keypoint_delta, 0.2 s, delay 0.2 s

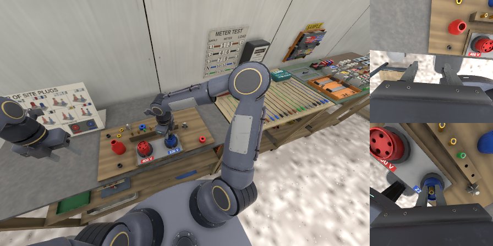R -95 563 362, 0 100 0, 31 0 95, 17. L -432 429 189, 0 100 0, 94 0 34, 63. Base. Camera 678, 0 78 62, 100 0 0

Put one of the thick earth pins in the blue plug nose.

R494474512494500496509500505 L500500500 B500500500
